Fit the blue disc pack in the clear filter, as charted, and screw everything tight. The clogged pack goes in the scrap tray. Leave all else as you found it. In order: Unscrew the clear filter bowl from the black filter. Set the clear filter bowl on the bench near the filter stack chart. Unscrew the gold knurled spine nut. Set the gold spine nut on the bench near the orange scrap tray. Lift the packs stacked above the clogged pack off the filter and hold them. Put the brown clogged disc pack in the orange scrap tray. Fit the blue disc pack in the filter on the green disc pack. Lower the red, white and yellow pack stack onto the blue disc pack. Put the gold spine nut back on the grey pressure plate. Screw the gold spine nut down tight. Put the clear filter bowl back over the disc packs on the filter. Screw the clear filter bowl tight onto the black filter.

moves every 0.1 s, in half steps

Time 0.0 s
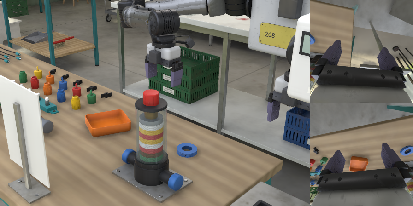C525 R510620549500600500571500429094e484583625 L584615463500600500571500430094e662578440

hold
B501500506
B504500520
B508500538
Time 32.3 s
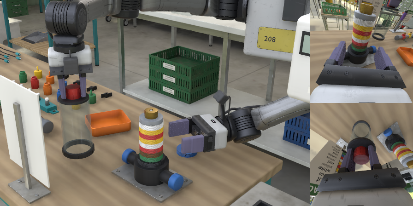C525 R455602476500600500598500521034e481559553 L516623465406500467467500594074e621575457

R498544500
R498536500
R500520500
hold
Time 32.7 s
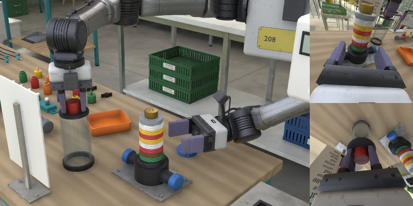C525 R455610476500600500598500520035e480563554 L516623465406500467467500594074e621575457

hold
R500502500500500500513
hold
hold
hold
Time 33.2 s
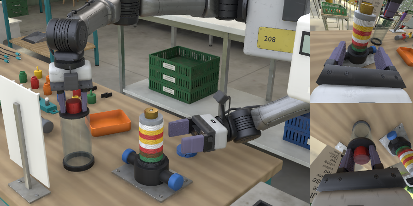C525 R455610476500600500598500520043e480563554 L516623465406500467467500594074e621575457

R500500500
hold
R500494500500500500506
R500470500500498500500
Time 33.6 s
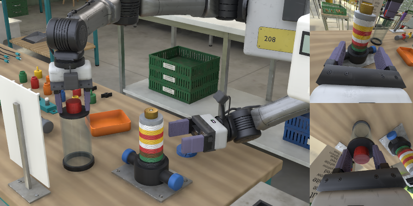C525 R455609476500600500598500520053e480563554 L516623465406500467467500594074e621575457

R504442497500498500496
R521430491500518500500
R542438484500544500500
R566464477500570500500
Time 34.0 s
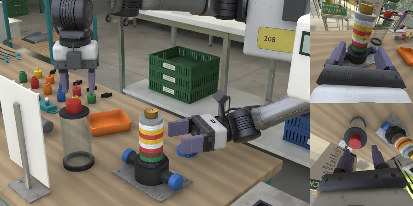C525 R461596474500600500600500499049e481557553 L516623465406500467467500594074e621575457

R579488473500590500500e509484489
R587502472500598500500e510488485
R587502470500600500500e514490480
R589502470500604498500e516490472
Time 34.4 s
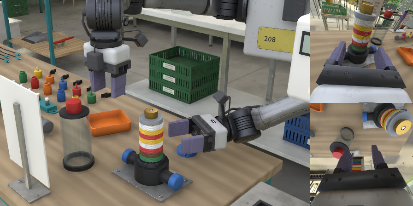C525 R479596468500600500574500433049e483555550 L516623465406500467467500594074e621575457

R591502470500606498500
R589504470500602500500
R583504471500596500500
R564502478500576500500
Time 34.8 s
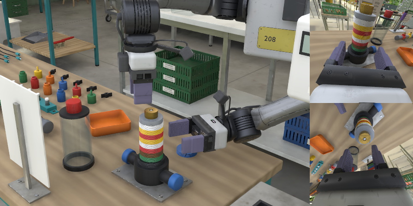C525 R498596461500600500511500401049e488553543 L516623465406500467467500594074e621575457

R543500486500552500500
R521500493500528500500e509490491
hold
hold
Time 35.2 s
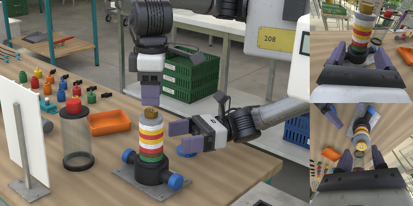C525 R502596460500600500494500400049e490552541 L516623465406500467467500594074e621575457

hold
hold
R500520500500500498494
R500540500
R500546502
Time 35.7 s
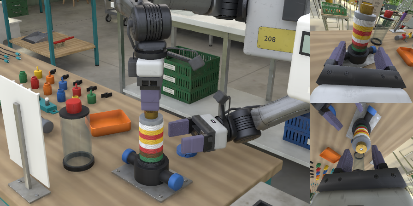C525 R502600460501600500494500400049e489554541 L516623465406500467467500594074e621575457

R500538500
R500524500
hold
R498500500
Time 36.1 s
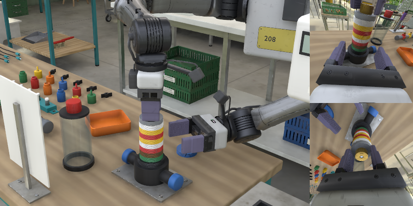C525 R502606460501600500494500400043e489557541 L516623465406500467467500594074e621575457

R498500500500500500460
R500500500500500500460
R500500500500500500465
hold
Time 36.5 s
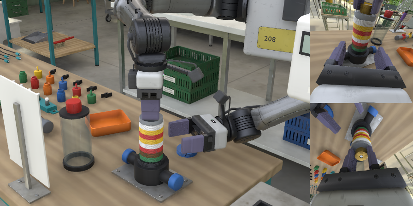C525 R502606460501600500494500400029e489557541 L516623465406500467467500594074e621575457

hold
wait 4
R500500500500468500500
R500500500500434500500
R500500500500410500500e500498502
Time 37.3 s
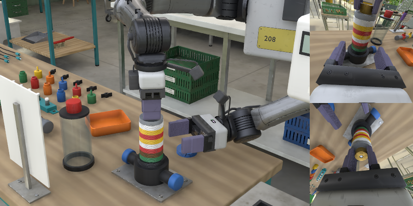C525 R502606460501600500517500401029e489558541 L516623465406500467467500594074e621575457

R500500500500398500500
R500500500500392500500
R500500500500390500500
R500500502500390500500e498502502
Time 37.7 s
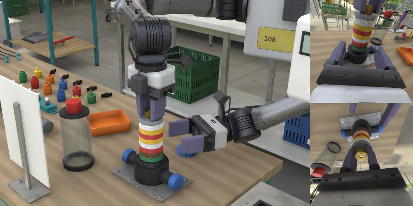C525 R502606460500600500581500442029e489559540 L516623465406500467467500594074e621575457

R500500502500390500500
R500500502500390500500
R500500502500390500500e500504498
R500500502500390498500
